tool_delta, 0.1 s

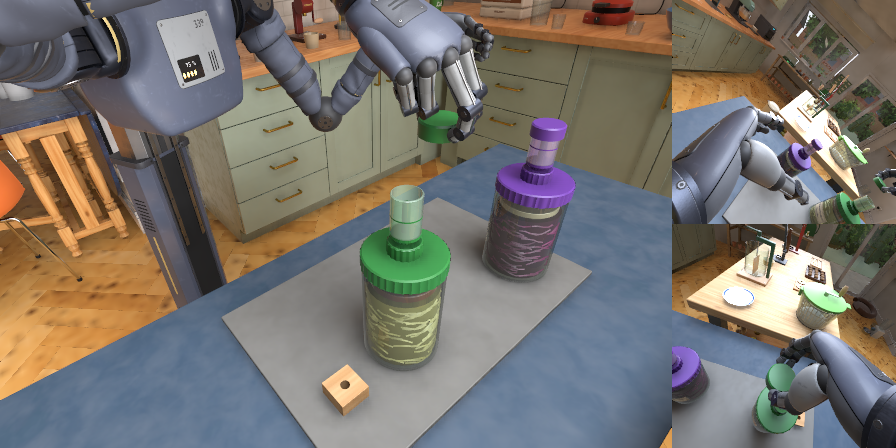R 101 155 400, 27 95 16, 54 -1 -84, 37, tips 15 19 124, 24 70 125, 6 72 125, -10 42 56, -22 42 51. L 222 168 825, -10 19 -98, -99 -2 10, 96, tips 15 12 123, 21 -106 124, 4 -106 125, -13 -107 122, -28 -104 102. Base. Camera 498, -4 58 82, 100 6 0

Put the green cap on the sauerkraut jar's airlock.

R462498505503499493485t502523495i498488497m501488496r500500500l500500500 L500500500
